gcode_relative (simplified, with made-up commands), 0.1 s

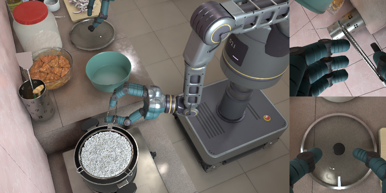R 761 -477 963, 50 1 -87, 2 -100 0, 69, tips 0 -50 232, 37 164 207, 0 47 234, -37 164 207. L 842 64 945, 90 -42 9, 31 50 -81, 57, tips 0 97 232, 37 11 215, 0 11 215, -37 11 215. Camera 1001 792 1958, -24 -54 -80, -92 39 1

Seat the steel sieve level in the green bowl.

T1 G91 G1 X0.0 Y0.0 Z0.0 A0.0 B0.0 C0.0 S69.0
T2 G91 G1 X-1.5 Y-2.7 Z-0.5 A3.3 B-1.7 C0.0 S56.7
